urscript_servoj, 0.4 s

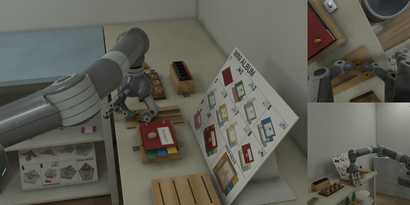R joints 6 68 83 87 -99 102 -106, 534 380 16, 0 0 -100, -89 45 0, 16, tips 0 -23 158, 30 108 170, 0 17 160, -30 104 172. Torso joints 654. Base. Camera 612 -726 746, -1 86 -52, 100 0 -3
servoj([0.1015, 1.1898, 1.4410, 1.5260, -1.7321, 1.7729, -1.8493])
rq_move(228)
set_thumb([0.000, -0.023, 0.158])
set_index([0.030, 0.108, 0.170])
set_middle([0.000, 0.017, 0.160])
set_ring([-0.030, 0.104, 0.172])
set_torso([0.654])
set_base([0.000, 0.000, 0.0000])

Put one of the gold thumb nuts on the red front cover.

servoj([0.1282, 1.1244, 1.4576, 1.4650, -1.6941, 1.8362, -2.0593])
rq_move(253)
set_thumb([0.000, -0.020, 0.157])
set_index([0.030, 0.103, 0.173])
set_middle([0.000, 0.012, 0.158])
set_ring([-0.030, 0.100, 0.174])
set_torso([0.653])
set_base([0.000, 0.000, 0.0001])
